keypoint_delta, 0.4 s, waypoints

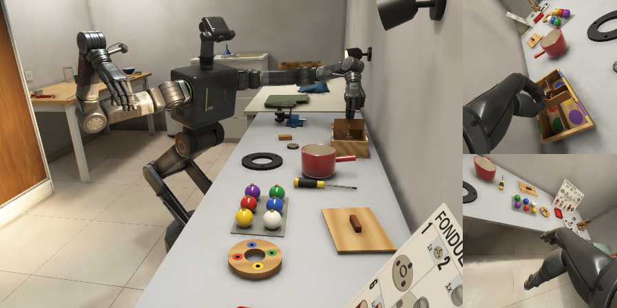R -368 235 1126, 0 100 0, 73 0 -68, 96, tips 15 -12 123, 21 106 124, 4 106 125, -13 107 122, -28 104 102. L 474 398 1430, 0 100 -7, 21 7 98, 0, tips 15 -41 124, 24 -54 125, 6 -55 125, -10 -43 56, -22 -42 51. Base. Camera 1316, -2 35 93, 100 5 0

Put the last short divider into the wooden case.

R500500500500500500500500500 L500517500t502485495i499507497m500507497r500500500l501500501 B500500500
